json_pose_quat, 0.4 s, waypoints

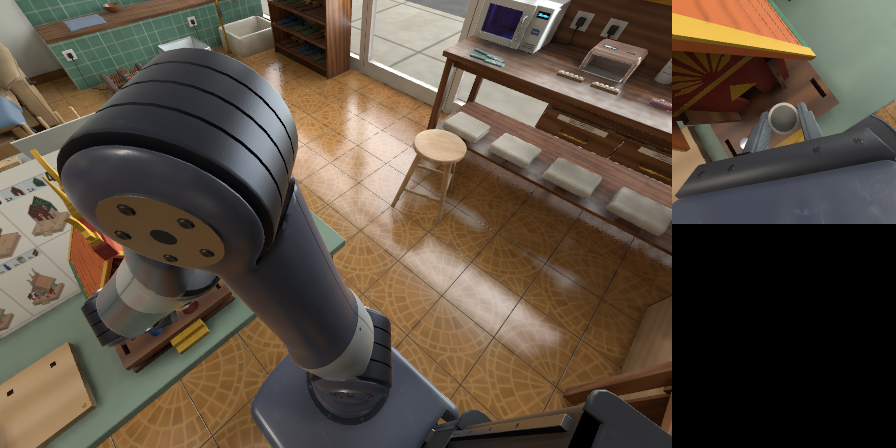R 405 158 115, 49 -18 -85, -36 -93 0, 39. Base. Camera -6 101 684, 43 -43 -79, -70 -71 0
{"arm": {"position": [0.405, 0.158, 0.115], "rotation": [0.047, 0.946, -0.174, 0.270], "gripper": 0.039}, "base": [0.000, 0.000, 0.000]}

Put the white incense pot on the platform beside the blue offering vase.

{"arm": {"position": [0.408, 0.154, 0.091], "rotation": [0.048, 0.946, -0.174, 0.271], "gripper": 0.000}}
